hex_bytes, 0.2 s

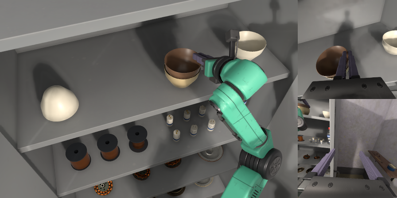R 744 719 156, -27 7 96, 96 -4 27, 80. L 130 507 579, -28 45 85, 96 14 25, 6. Camera 2054, -2 77 64, 100 3 0

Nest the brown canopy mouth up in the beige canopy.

8008008008008008000007F67FD7FF800800800B3C
